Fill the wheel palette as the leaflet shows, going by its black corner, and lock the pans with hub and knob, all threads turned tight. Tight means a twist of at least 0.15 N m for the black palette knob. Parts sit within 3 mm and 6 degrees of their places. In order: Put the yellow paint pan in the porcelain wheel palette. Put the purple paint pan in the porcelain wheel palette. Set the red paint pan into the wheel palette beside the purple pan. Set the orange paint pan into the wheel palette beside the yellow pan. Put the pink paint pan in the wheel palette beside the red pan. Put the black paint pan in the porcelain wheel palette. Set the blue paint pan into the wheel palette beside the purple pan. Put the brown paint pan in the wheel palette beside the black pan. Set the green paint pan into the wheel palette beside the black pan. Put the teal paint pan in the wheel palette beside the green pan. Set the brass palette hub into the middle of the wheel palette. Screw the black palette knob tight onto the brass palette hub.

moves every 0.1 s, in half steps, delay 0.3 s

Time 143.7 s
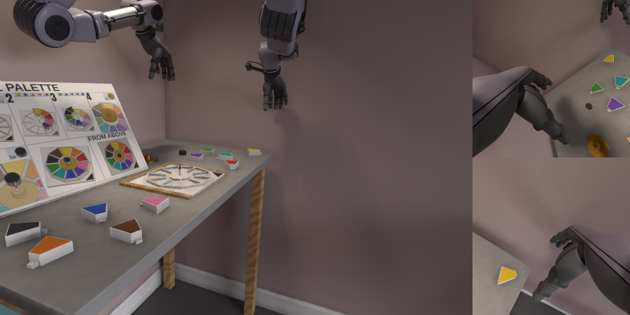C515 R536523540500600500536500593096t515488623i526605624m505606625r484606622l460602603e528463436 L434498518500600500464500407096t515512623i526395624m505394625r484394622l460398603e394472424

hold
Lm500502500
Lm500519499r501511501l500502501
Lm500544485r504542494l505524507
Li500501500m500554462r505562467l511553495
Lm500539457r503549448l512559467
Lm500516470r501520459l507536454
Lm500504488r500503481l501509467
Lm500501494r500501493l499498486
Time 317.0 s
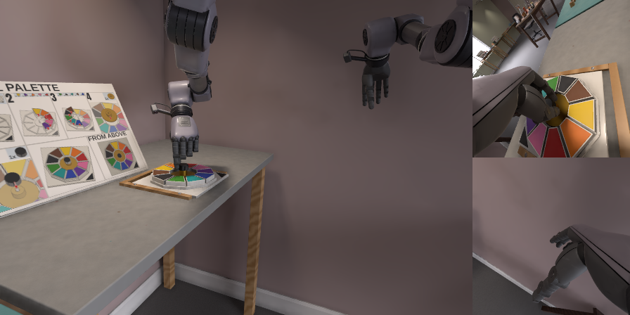C515 R610512485517599498532496595096t515488623i526605624m505606625r484606622l460602603e603478382 L463559451501600500473500596004t515467624i522439626m505457574r489460566l473462559e478473410

Lt500501501i500498501
Lt500510502i501488503m500499509
Lt500525503i502475503m500493529
Lt500536500i503465500m500466546
Lt500533497i503471497m500446538
Lt500521496i502481496m500452519
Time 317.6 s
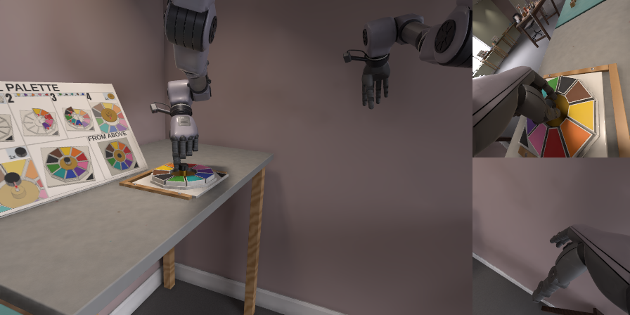C515 R610512485517599498532496595096t515488623i526605624m505606625r484606622l460602603e603478382 L462559451501600500473500596022t515478627i523426628m505456587r489460566l473462559e478473409

Lt500510497m500459507
Lm500467503
Lm500489499
Lm500499500
hold
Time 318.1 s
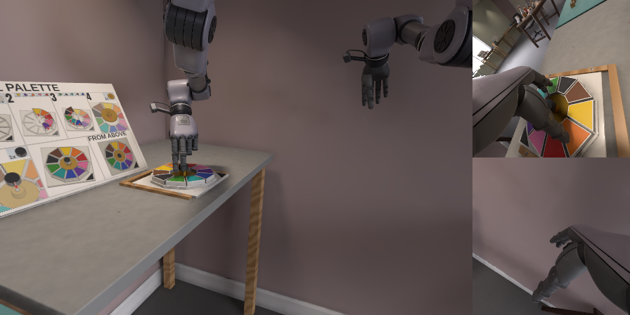C515 R610512485517599498532496595096t515488623i526605624m505606625r484606622l460602603e603478382 L463559450501600499473501596096t515511623i526396625m505394625r489460566l473462559e478473410

Lm500502500
hold
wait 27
L504500499500492500500t500492501i500503500m500504500
L506500499500482500500t500488501i499506500m500507500
L509500497500468500500t500487501i499508500m500510500
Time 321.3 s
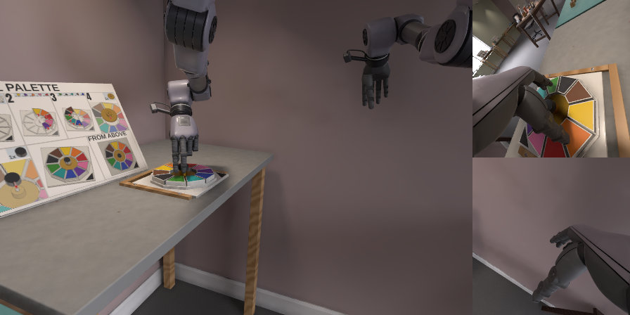C515 R610512485517599498532496595096t515488623i526605624m505606625r484606622l460602603e603478382 L462559451501600500473500596096t515512623i526396625m505394625r489460566l473462559e478473409

L511500498500454500500t500488500i499508499m500510500
L511500496500442500500t500489500i499508499m500510500
L511500496500436500500t500489500i499509500m500511500
L509500497500434500500t500489500i499510500m500511500
L506500499500432500500t500489500i499510500m500511500
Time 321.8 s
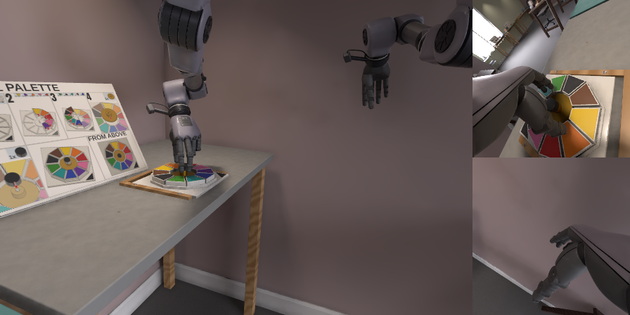C515 R610512485516599498532496595096t515488623i526605624m505606625r484606622l460602603e603478382 L465559450501600500446500584073t515495624i525408625m505406625r489460566l473462559e473473406

L504498499500436498500t500490500i499510500m500511500
L502500498500438498500t500491500i499510500m500511500
L500502500500446498500t500492500i499511500m500511500
L498502500500456500500t500491500i499511500m500510500
L498502500500470500500t500501500i499511500m500510500
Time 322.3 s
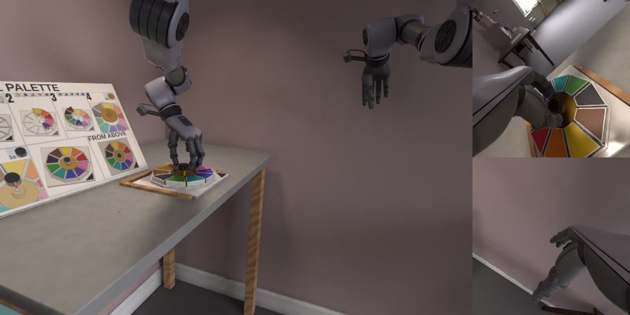C515 R610512485516599498532496595096t515488623i526605624m505606625r484606622l460602603e603478382 L467559450500600500408500539040t515479624i523423625m505424625r489460566l473462559e462472394

L500504500502482500500t501500500i500500499m500499500
L502506500502492500500t502492498i500501499m500500499r500500498l500500499
L500506500t502482495i500504498m500504497r500500497l500500497
L500506500t502479493i499508497m500508496r500500497
Lt502482494i499509497m500506497r500500497l500500498
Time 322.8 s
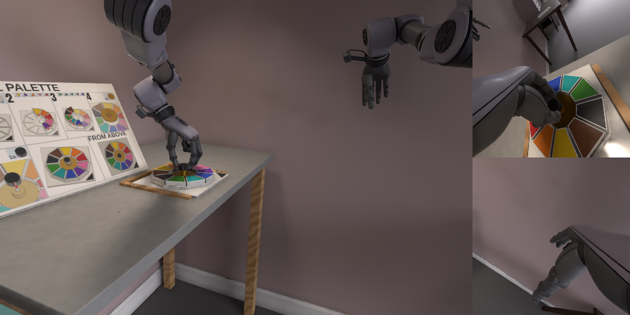C515 R610512485517599498532496595096t515488623i526605624m505606625r484606622l460602603e603478382 L467559450500600500400500509025t515475624i522435625m505435625r489460566l473462559e459471388

Lt502481494i499511497m500508498r500500497l500500498
Lr500500497l500500498
Lm500507498r500499497l500500498
Lt502480494r500499497l500499498
hold
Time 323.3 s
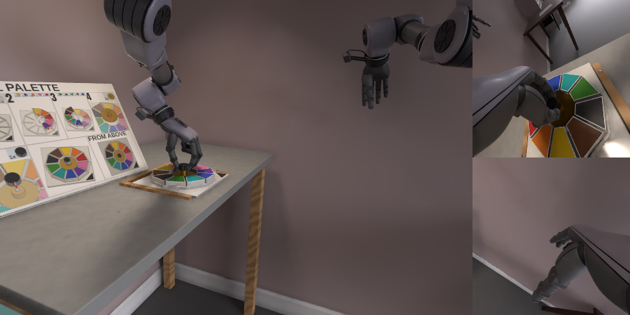C515 R610512485517599498532496595096t515488623i526605624m505606625r484606622l460602603e603478382 L466560450500600500400500508020t515471623i522435624m505437624r489459561l473462556e459471389

Lr500499498l500499498
hold
hold
Lr500499499l500499499
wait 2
L498502502
L493500503
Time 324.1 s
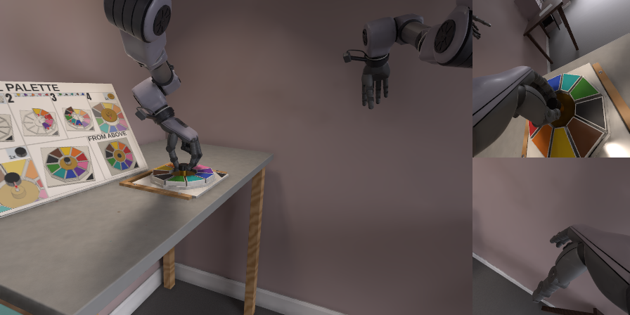C515 R610512485517599498532496595096t515488623i526605624m505606625r484606622l460602603e603478382 L466560450500600500400500508019t515471624i522436624m505437624r488457556l472460551e459471389

L487500504500500500500
L483500505
L481500507t501483494i499513496m500509497
L481500507
L483500505502506502500
L487500504502512502500
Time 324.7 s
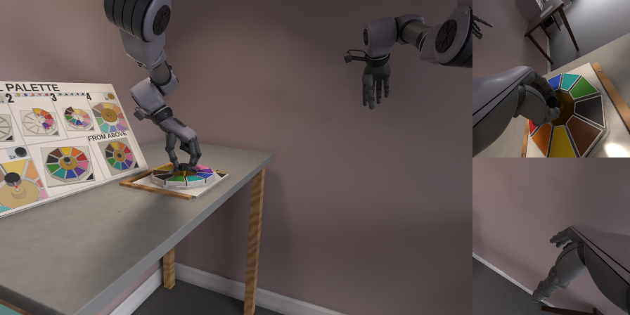C515 R610512485517599498532496595096t515488623i526605624m505606625r484606622l460602603e603478382 L465560450501600500400501508019t516468623i522432625m505435625r488457556l472460551e458470390

L491500503500514502500
L494500501500514502500
L496500501500514502500
L496500499500516502500
L496500499500516502500
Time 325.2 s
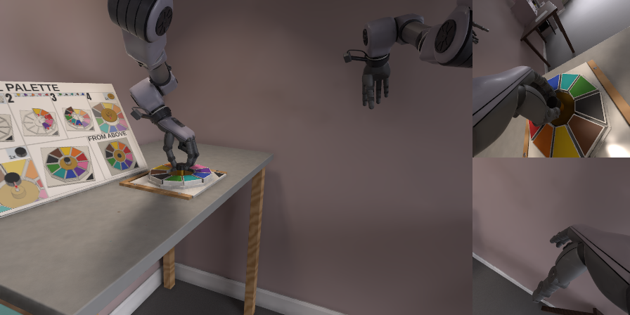C515 R610512485517599498532496595096t515488623i526605624m505606625r484606622l460602603e603478382 L464560451501600500401501517019t516468623i522433625m505436625r488457556l472460551e459470393

L496500499500514502500t499484495i499515496
L496500499500510502500
L496500499500508502500
hold
L496502499500506500500
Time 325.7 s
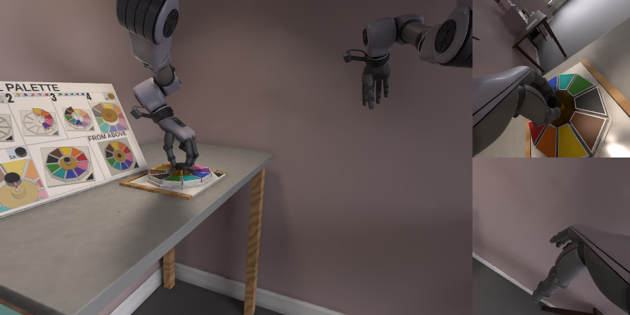C515 R610512485517599498532496595096t515488623i526605624m505606625r484606622l460602603e603478382 L463560451501600500404501529019t517469624i522434625m505437624r488457556l472460551e461471396

L498502500500506500500t498483494i499513496m500507497
L498500498500506502500
L498500498500506502500
L498502498500506500500
hold
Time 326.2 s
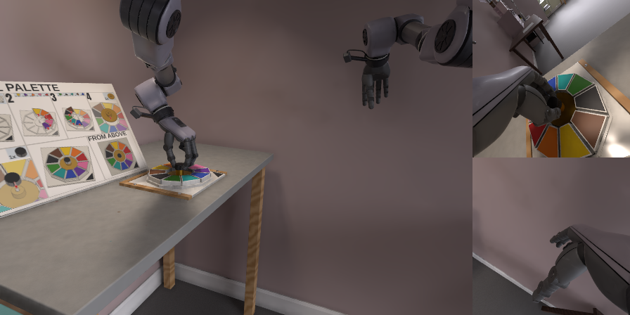C515 R610512485517599498532496595096t515488623i526605624m505606625r484606622l460602603e603478382 L463560451500600500406500533019t516470624i522434625m505437624r488457556l472460551e462471398

L500500498500504500500
L500500498500506502500
L500500498500506502500
L500500498500506500500t497482494
L498502498500506500500
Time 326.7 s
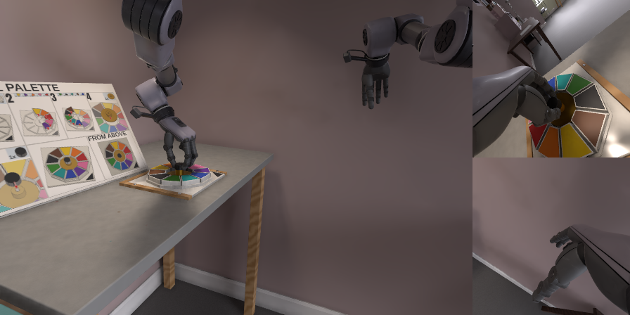C515 R610512486517599498532496595096t515488623i526605624m505606625r484606622l460602603e603478382 L463560451500600500407500537019t516470624i522434625m505437624r488457556l472460551e462471398

L498502498500506500500
L500500498500506500500
L500500498500506502500
L500500498500498500500
hold
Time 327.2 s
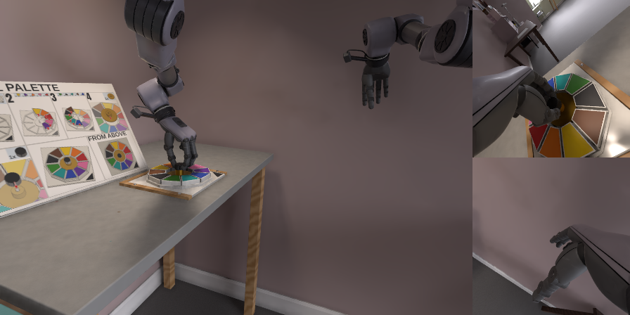C515 R610512486517599498532496595096t515488623i526605624m505606625r484606622l460602603e603478382 L463560451501600500409501541019t515470624i522434625m505437624r488457556l472460551e463471399

hold
hold
hold
L498500500500508500500
L500500500500516500500
L500500500500518500500
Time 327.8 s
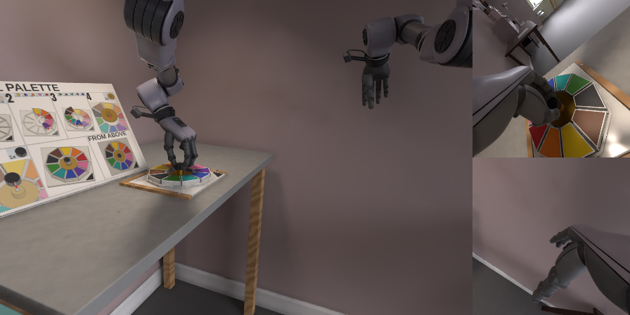C515 R610512486517599498532496595096t515488623i526605624m505606625r484606622l460602603e603478382 L463560451501600500408501540019t515470624i522434625m505437624r488457556l472460551e463471399

L500500500500518500500
L500500500500516502500
L500500500500514502500
L498500500500510500500
L498500500500506500500
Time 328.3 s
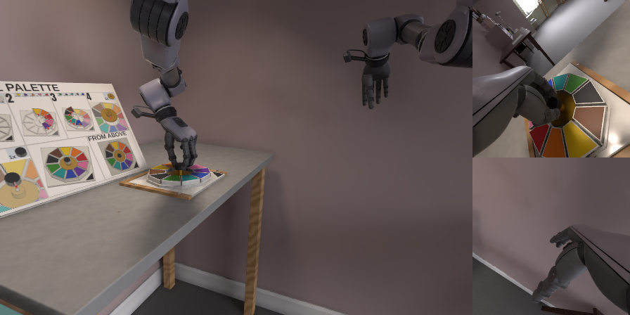C515 R610512485517599498532496595096t515488623i526605624m505606625r484606622l460602603e603478382 L463560451501600500414501551019t515470624i522434625m505437624r488457556l472460551e465471403

hold
hold
L498500500500504500500
hold
hold
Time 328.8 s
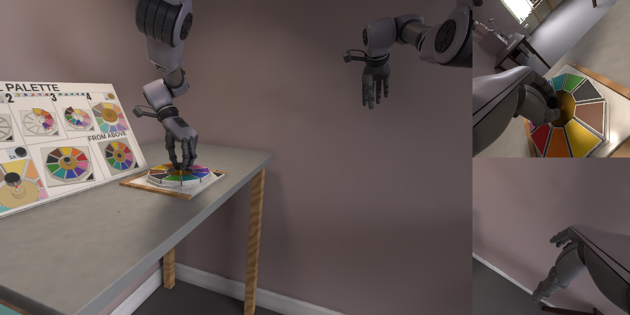C515 R610512485517599498532496595096t515488623i526605624m505606625r484606622l460602603e603478382 L463560451501600500417501556019t515470624i522434625m505437624r488457556l472460551e466471404

Lt498487496i499510497m500505497
L498498498t499496499i500503499m500502499
Lt500501500i500499500m500499500
hold
L498498500m500499500
L498496500t500501500i500499500m500499500
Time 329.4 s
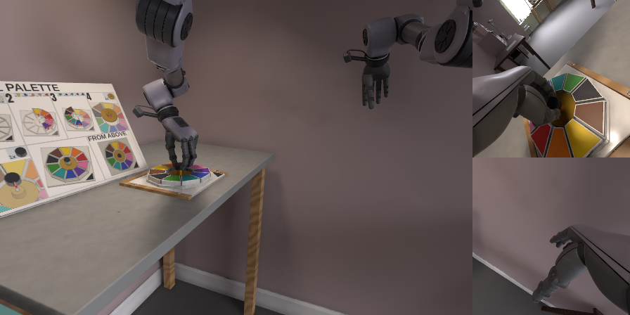C515 R610512485517599498532496595096t515488623i526605624m505606625r484606622l460602603e603478382 L463560451501600500418501557021t515471624i522433625m505437624r488457556l472460551e466471404

L500488500t500503500i500497500m500497500
L500478500t500508500i501493500m500492500r500501503l500501502
L500456500t500510500i501490500m500488500r500503506l500501504
L500434500t500511500i501489500m500488500r500503507l500501505
L500418500t500511500i501489500m500489500r500501506l500501505
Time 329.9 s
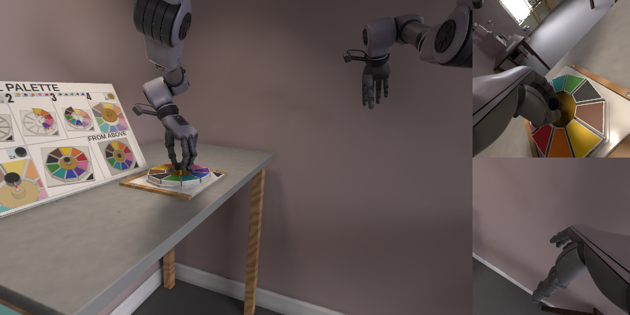C515 R610512485517599498532496595096t515488623i526605624m505606625r484606622l460602603e603478382 L463557451501600500418501557030t515475624i523429625m505431625r488457556l472460552e465471402

L500416500t500508500i501493500r500500504l500501504
L500432500i500498500
L500458500r500500502
L502480500
L502494500
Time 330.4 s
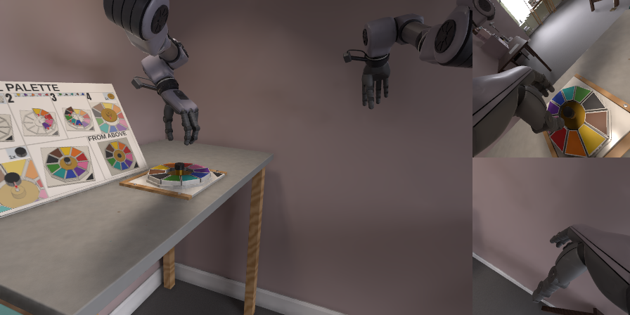C515 R610512485516599498532496595096t515488623i526605624m505606625r484606622l460602603e603478382 L463538451501600500418500557059t515490624i524415625m505416625r489460565l473462559e455469392

hold
hold
hold
hold
hold
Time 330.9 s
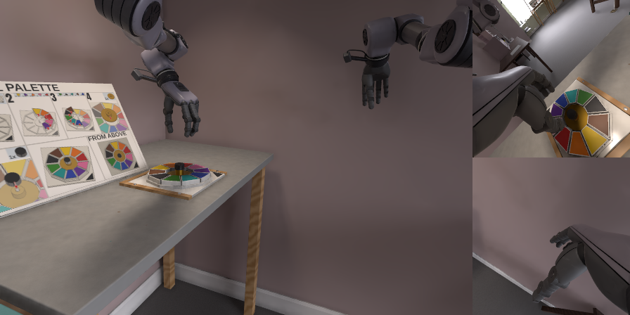C515 R610512485517599498532496595096t515488623i526605624m505606625r484606622l460602603e603478382 L463535451501600500418501557059t515490624i524416625m505416625r489460566l473462559e453468392

hold
hold
hold
hold
hold
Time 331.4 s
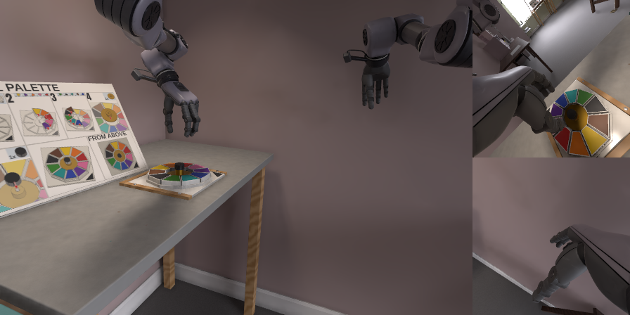C515 R610512485517599498532496595096t515488623i526605624m505606625r484606622l460602603e603478382 L463535451501600500418501557059t515490624i524416625m505416625r489460566l473462559e453468392

done
